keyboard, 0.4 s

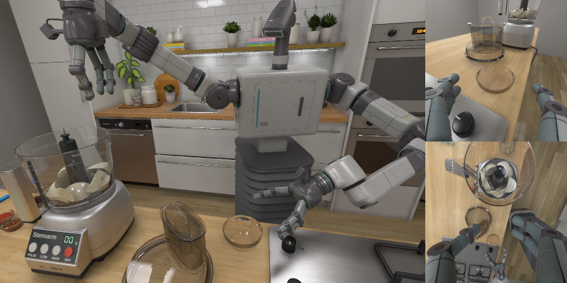R -255 57 475, -1 100 0, -2 0 100, 54, tips 0 -36 145, 12 35 147, -12 35 147. L 137 394 459, -90 37 -21, -23 0 97, 126, tips 0 72 146, 12 -71 146, -12 -70 147. Camera 1391, -1 37 93, 100 4 0

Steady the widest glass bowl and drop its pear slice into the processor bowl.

R> d25 r17 w2 L> d25 r57 w6
